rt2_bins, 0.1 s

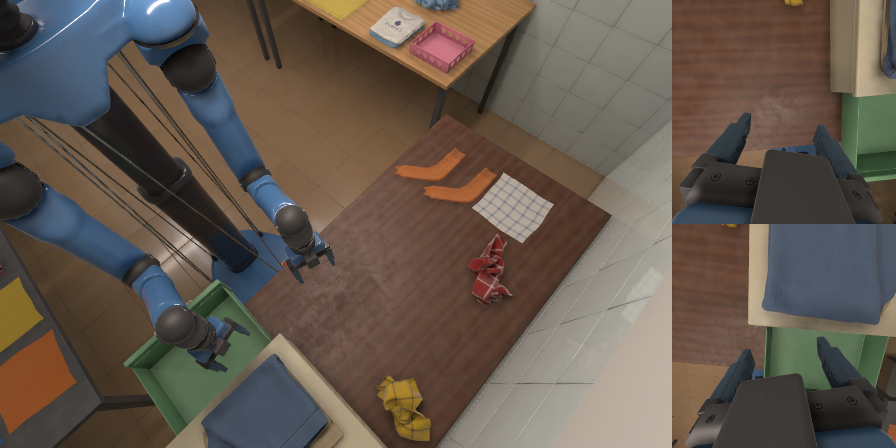R 490 -157 312, 24 6 -97, 27 -96 0, 90. L 489 141 313, 23 -6 -97, -26 -97 0, 90. Base. Camera 792 31 1232, -35 24 -90, 70 71 -8

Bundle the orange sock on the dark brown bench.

0 128 128 128 128 128 128 12 128 128 128 128 128 128 11 128 148 128
